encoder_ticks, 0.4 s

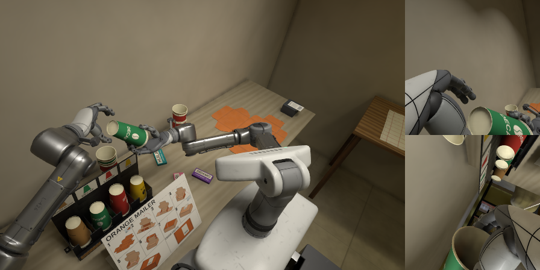R joints 39 59 -57 113 11 21 -120, 606 -74 485, 27 68 68, 8 69 -72, 65, tips 12 11 134, 26 92 136, 7 92 135, -11 88 131. L joints 60 52 -34 124 68 -50 50, 611 21 582, 7 -62 -78, -72 51 -47, 79, tips 11 -4 134, 26 -97 136, 7 -101 135, -10 -43 71. Torso joints 883. Base. Camera 22 317 1164, 42 -60 -69, -74 -66 12
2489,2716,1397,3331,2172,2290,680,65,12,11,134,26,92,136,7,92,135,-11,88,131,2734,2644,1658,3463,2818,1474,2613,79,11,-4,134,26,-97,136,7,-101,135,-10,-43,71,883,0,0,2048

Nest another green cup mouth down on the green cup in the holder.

2489,2715,1398,3332,2172,2290,679,51,10,15,134,25,91,136,7,90,136,-11,88,131,2721,2606,1631,3466,2762,1477,2630,49,13,-17,134,26,-83,136,7,-83,135,-10,-43,71,883,0,0,2048
